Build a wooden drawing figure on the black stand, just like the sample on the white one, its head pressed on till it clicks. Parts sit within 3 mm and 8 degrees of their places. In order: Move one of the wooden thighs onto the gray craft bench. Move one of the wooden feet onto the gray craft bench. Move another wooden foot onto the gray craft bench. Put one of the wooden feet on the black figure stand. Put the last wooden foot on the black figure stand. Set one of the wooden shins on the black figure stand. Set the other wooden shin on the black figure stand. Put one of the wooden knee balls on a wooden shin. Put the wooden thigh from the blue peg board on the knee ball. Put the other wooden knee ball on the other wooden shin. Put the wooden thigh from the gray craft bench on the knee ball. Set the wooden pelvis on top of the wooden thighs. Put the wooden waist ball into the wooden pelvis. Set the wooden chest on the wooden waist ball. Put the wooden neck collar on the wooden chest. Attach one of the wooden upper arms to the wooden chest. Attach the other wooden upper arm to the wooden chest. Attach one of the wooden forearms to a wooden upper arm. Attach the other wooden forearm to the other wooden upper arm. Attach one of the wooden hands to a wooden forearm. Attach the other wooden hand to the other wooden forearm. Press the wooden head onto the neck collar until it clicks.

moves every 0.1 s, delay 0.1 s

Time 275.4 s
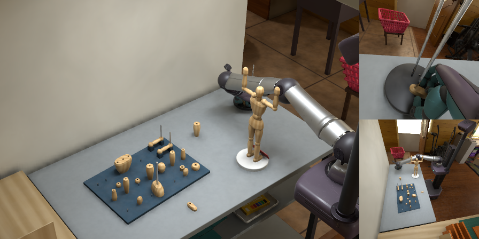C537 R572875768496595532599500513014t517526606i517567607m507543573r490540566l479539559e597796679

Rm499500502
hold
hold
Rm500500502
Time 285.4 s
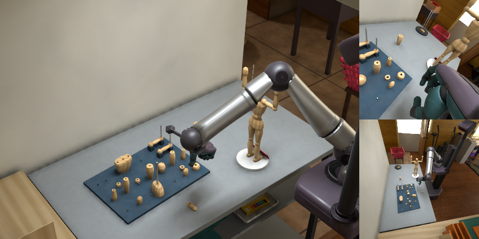C537 R511843630487599509556500583015t517526606i517568607m506544574r490540566l478539559e576747630

R494544452499504499500e468536479
R495544458499510500500e469539480
R496546466500516500500e470544480
R497547472500519500500e472544477
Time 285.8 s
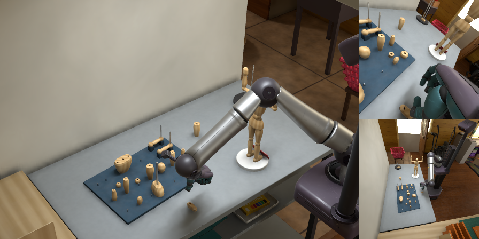C537 R508858615489599508560500580015t517526606i517568607m506544574r490540566l478539559e565758623

R498542480500518500500e479533472
R499532488500515500500e486520469
R500517494e493508476
R500507498500505501500
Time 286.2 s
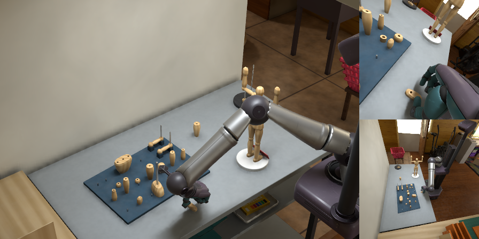C537 R507871608491599511575499566015t517526606i517568607m506544574r490540566l478539559e558770615

R501501500
hold
hold
hold
R501505500t500499500
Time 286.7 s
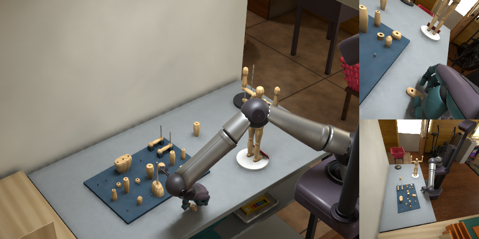C537 R507873608491599511577500564015t517526606i517568607m506544574r490540566l478539559e557770612

R501512500
R501517500
R500517499
R501511499
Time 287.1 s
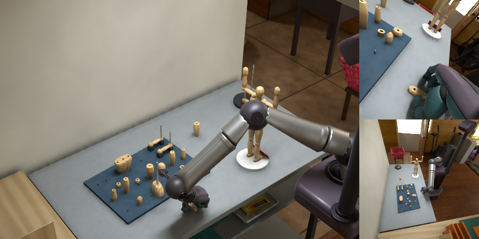C537 R507877608491599511577500564015t517525606i517568607m506544574r490540566l478539559e556772611

hold
hold
R501500500
R501500500499500500500
hold
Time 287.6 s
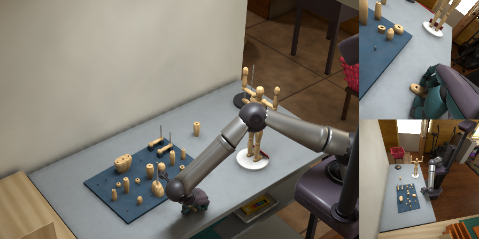C537 R507879608491599511577500564015t517525606i517568607m506544574r490540566l478539559e556774611

hold
Rt500505501i500496501
hold
Ri500495500
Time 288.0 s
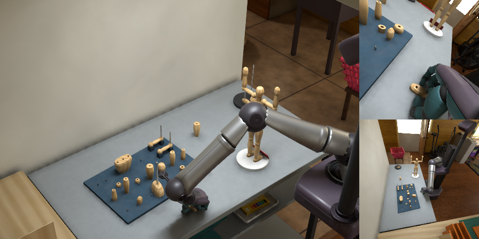C537 R507879608491599510577500564013t517527606i517566608m506544574r490540566l478539559e556774611

Rt501502500i501495500
Rt501502500i501495500
Rt500498500i500497500
Rt500500499i500499499m500500499
Rt500503498i500497498m500500497r500500497l501500498
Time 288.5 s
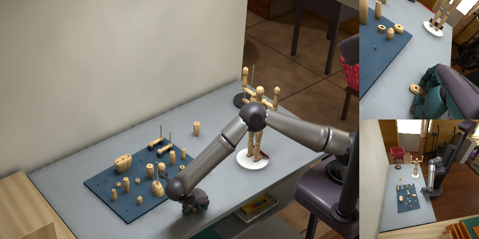C537 R507879608491599510577500564008t517529607i518561608m506544574r490540566l478539559e556774611

Rt501505498i501496498
Rt501505498i501495498m500500497r500500497l501500497
Ri501494498m500500497r500500497
Rt500503499i501495499m500500497l501500498
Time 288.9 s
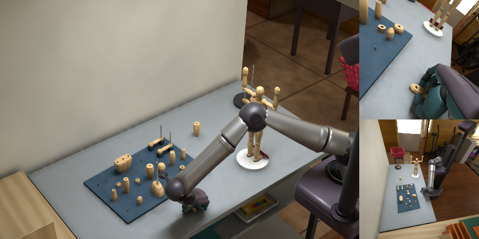C537 R507879608491599510577500564006t518531606i518561607m506544571r490540563l479539557e556774611

Rt499501499i500496499m500500497r500500497l500500498
Rt499502499m500500497l500500498
R501494500i501495498m500500497r500501498l500501498
R501483500t500503499m500500497r500501498l500501498
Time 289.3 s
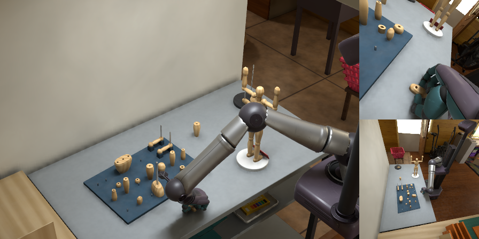C537 R507879608491599510577500564006t518531606i518561608m506544567r490540559l479539554e556774611

R502468504t500502499m500501498
R503452511t500500499i500497498r499501499l500501499
R505443522m500500501r499501500l500500501
R507442534m500499503r500500501
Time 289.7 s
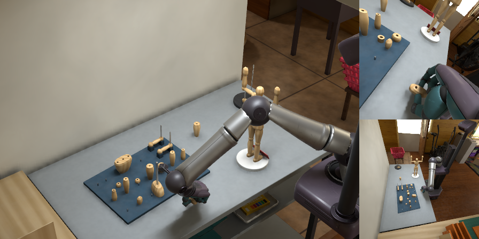C537 R507868610491599510577500564007t518531606i518561608m506545564r490541558l478541552e558768612

R509445544i501497499r500500502
R511450551e525468525
R512455555e526471526
R514460558e526475526
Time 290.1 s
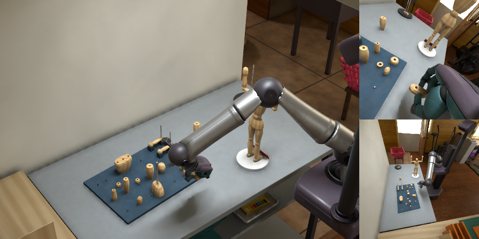C537 R510850624491599510577501564007t518531606i518561608m506544567r490542560l478540554e566755618

R515464561501501500500e525477524
R516467562e525480523
R517469563
R518471564
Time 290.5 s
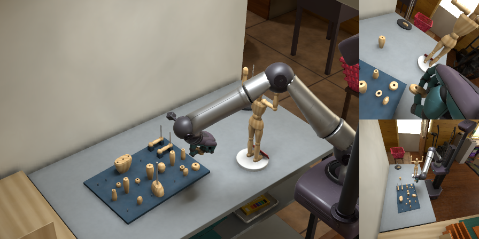C537 R514838644491599510577500564007t518531606i519561608m506544567r490542560l478540554e575746627

R519473565
R520475565
R522477565
R524479565500501500500e521493521
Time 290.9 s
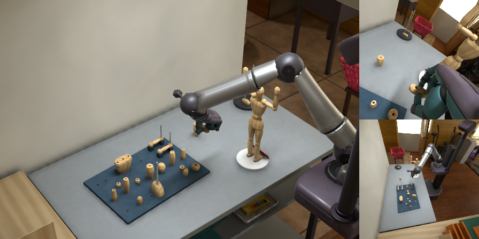C537 R520830666491599510577500564007t518531606i519561608m506544567r490542560l478540554e584741633

R525479565e521495521
R526481565e520497521
R527482565e518498519
R528484565e517499518
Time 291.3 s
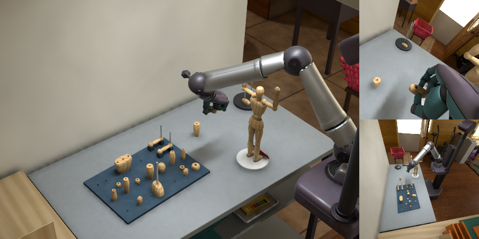C537 R528824688491599510578500563007t518531606i519561608m506544567r490542560l478540554e591739640

R530485564e516500518
R532486564501501500500e516502519
R533487563
R534489563
